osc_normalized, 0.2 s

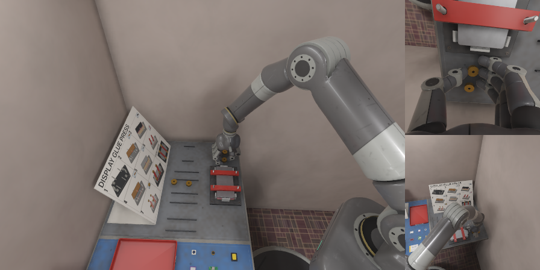R 623 -132 26, 0 0 -100, 71 71 0, 23, tips 0 -22 175, 30 20 177, 0 24 178, -30 21 177. Base. Camera 274 421 810, 49 -53 -70, -72 -70 3

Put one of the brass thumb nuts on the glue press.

[-0.006, 0.007, 0.144, 0.003, 0.014, 0.014, 0.90, 0.000, 0.000, 0.000, 0.000, 0.000, 0.000, 0.000, 0.000, 0.000, 0.000, 0.000, 0.000, 0.000, 0.000, 0.000]
